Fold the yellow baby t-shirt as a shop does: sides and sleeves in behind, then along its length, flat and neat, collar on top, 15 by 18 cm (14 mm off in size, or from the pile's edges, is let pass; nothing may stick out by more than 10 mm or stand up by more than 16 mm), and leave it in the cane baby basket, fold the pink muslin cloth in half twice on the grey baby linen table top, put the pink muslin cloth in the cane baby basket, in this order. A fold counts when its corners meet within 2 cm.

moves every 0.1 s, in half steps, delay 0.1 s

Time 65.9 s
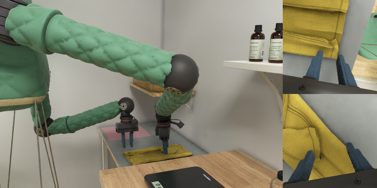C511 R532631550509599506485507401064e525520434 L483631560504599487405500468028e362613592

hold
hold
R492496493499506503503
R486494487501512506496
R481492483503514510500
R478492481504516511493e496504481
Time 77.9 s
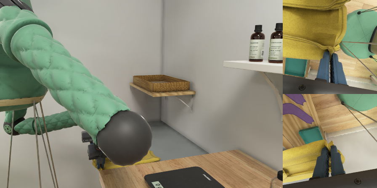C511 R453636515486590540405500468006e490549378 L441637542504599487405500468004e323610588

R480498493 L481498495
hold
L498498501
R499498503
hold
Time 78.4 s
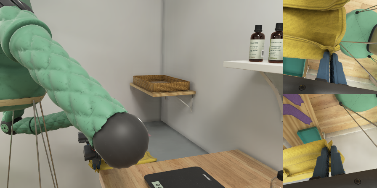C511 R450636514486590540405500468006e488550377 L438637540504599487405500468004e319609588

hold
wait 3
R498498501499500498490
hold
hold
hold
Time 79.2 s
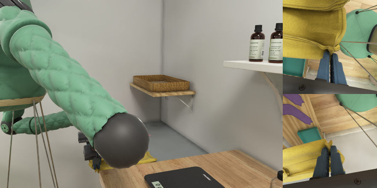C511 R450636514487591540405500468005e489550377 L438637540504599487405500468004e319609588

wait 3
R499490503 L499490503e504504491
R502482503 L502482503e508504491
R505476504 L504476503e516506496
R506474503 L506474503
R508474507 L510474506
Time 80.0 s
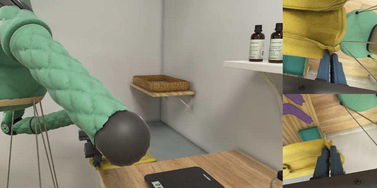C511 R451633515487591540405500468005e489549377 L439633541504599487405500468004e320609587

R511474508 L513474507
R514472508 L516472507
R516470507 L516472507
R517470509 L517472509
R518472511e520478507 L518472511
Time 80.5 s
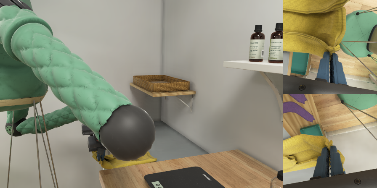C511 R455627516487591540405500468005e492546377 L443627542504599487405500468004e326611587

R520472512 L520470512
R521470513 L523470512
R523470512 L523472512
R526470513 L526472513e542508493
R527472512 L528472514e546508492
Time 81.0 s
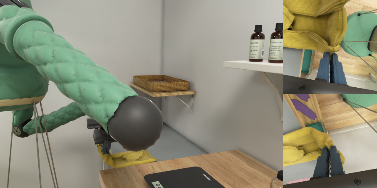C511 R461620519487591540405500468005e496541378 L449620545504599487405500468004e334612587

R528472514 L530472513
R531472515499502503500 L532472516
R533472518 L535472517e562500541
R538472518500500500500 L536472519e573492572
R539476520 L540474521e576486581
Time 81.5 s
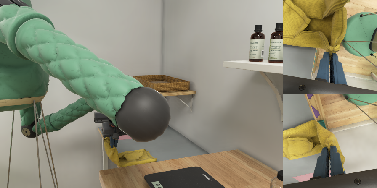C511 R469613522486591540405499468005e500536380 L458613549504599487405500468004e346613589

R544478521 L541478520498500501500e572486563
R546482520 L547482522e571484552
R548492519498500501500 L547494522498500501500e563482551
R546506520499500503500 L548506519498500501500e560478558
R542514522 L543514519498500501500e552474560
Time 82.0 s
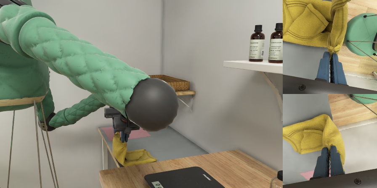C511 R482610527485591539405498468005e504532384 L470610554503599487405499468004e363609606

R541518520 L540518521498500501500e550472559
R539520520498500501500 L537520521499500503500e546470557
R535522517 L536520519e547470554
R531520515499500503500 L534520515498500501500e546468552
R530522513499500503500 L531522515497500502500e543468552
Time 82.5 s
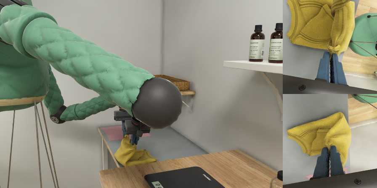C511 R492615532484591539405497468005e507532389 L481616559501599487405497468004e374602621

R530522513499502503500 L528522514497500504500e543466547
R526524513499500503500 L527522515497500504500e541468541
R523524512497500504500 L524524514497500504500e534480524
R520524512497500504500 L523524512497500504500
R522522511498500505500 L521524509497500504500
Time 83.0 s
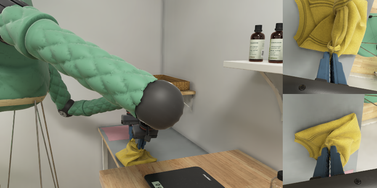C511 R500622535480590538405493468005e508534394 L489622562497599485405493468004e383595632

R518522508498500505500 L519522510498500505500
R517522509 L517522509498500505500
R516524507497502504500 L516522507
R514522508498500505500 L513522507497500504500
R513522507498500505500 L511522508498500505500
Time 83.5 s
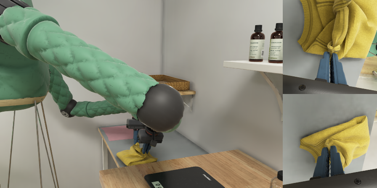C511 R505629537476590537406488469005e509537398 L494629564494598483406488468004e387595631

R510520506497500504500e507506524 L511522508498500505500
R507520505497500504500 L508520507497500504500
R506518503497500504500 L506518503497500504500
R504518503498500505500 L504516503
L500510500499500503500
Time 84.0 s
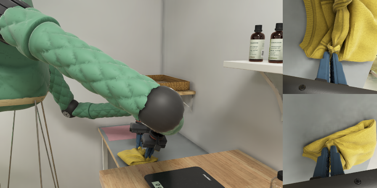C511 R508635538472589535407483469005e510539402 L497635565489598481407483469004e389595629

R498502501 L498502501
hold
hold
hold
R497500499500500500514 L498498501500500500514
R497498499500500500505 L498498501500500500506
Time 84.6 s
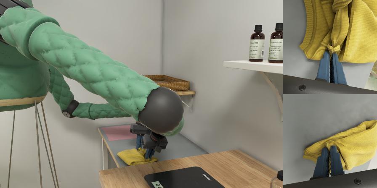C511 R508636538471589535407482468005e510540403 L497636565488597481407482469004e389595629

hold
hold
hold
hold
hold
R498498501
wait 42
R498498501500500500509 L498496501500500500508
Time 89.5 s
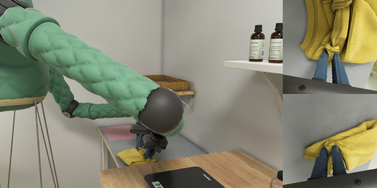C511 R508636538471589535407482468010e510540403 L497636565488597481407482469010e389595629

R498496501 L500496500
R501496502499500498512 L501496502500500500504
R504496503 L503496501
R504496503500500500500 L504496503
R504496503 L504496503
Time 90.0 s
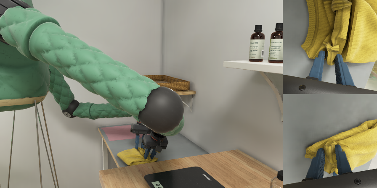C511 R509636539472589535407483469022e510540403 L498636565488597481407482469022e390595629

R504496503 L504498503
R501496502501500497500 L501496502501500497500
R499494503502500495504 L501496502502500495504
R498494501502500492500 L499494503502500492500
R500490500502500492505 L498490501502500492507
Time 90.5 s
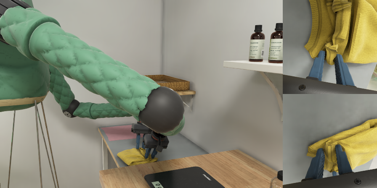C511 R510635539473589536406485468026e510539403 L499635566490598482406485468022e390595629

R500488500502500492500 L498488501504500491500
R501486502504500491503 L501486502504500491500
R501484502503500489500 L501484502503500489500
R501480502503500489500 L501482502503500489505
R499478503504500491500 L500480500502500492500
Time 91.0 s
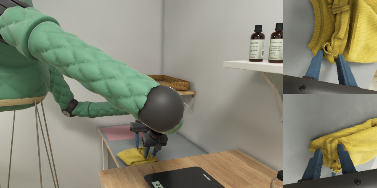C511 R511632539481590538405493468031e510538401 L500633566498599485405494468034e389595631

R498478501502500492504 L500478500502500492500
R498480501501500493500 L499480503503500494500
R498482501502500495500 L498482501502500495500
hold
L498494501499500498504
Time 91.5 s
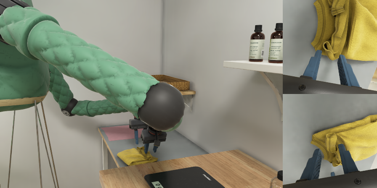C511 R511628539486591540405500468035e510536399 L500628566504599487405500468034e388594632

L498498501
hold
hold
L498498501500500500497
R498496501
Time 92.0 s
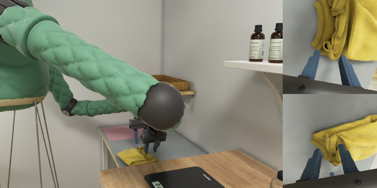C511 R511628539486591540405500468035e510536399 L500628566504599486405500468038e387594632

hold
hold
hold
Le505508484
Le495524459
Le490538437
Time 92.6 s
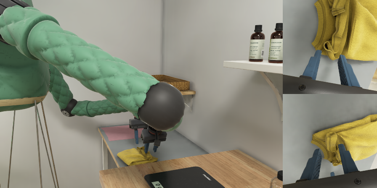C511 R511628540486591540405500468035e510536399 L500628566504599486405500468035e387594632

Le488542426
L497498499502500499500e490540421
Le491538418
Le493536414
Le495530418
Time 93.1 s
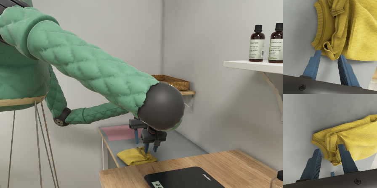C511 R511628539486591540405500468035e510536399 L500628566505599486405500468035e382604614

Le502518442
hold
hold
hold
L490494499501500497500
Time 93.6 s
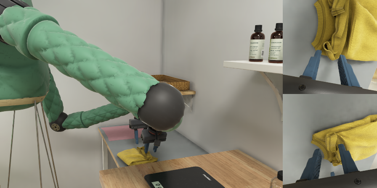C511 R511628539486591540405500468035e510536399 L500628566504599487405500468035e379609602

L484490495500500496504
L480488493501498493500
L480486493500498491503
L475488493501498490500
L474488491501498490500
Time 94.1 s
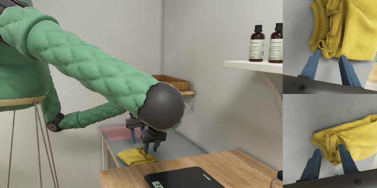C511 R511628539486591540405500468035e510536399 L496626565510599487406505467038e375609603

L474490491500498488500
L474490490502498487506
L471492489501496486500e461506492
L471492489503496485509e460506490
L468494488503498485500e455504493
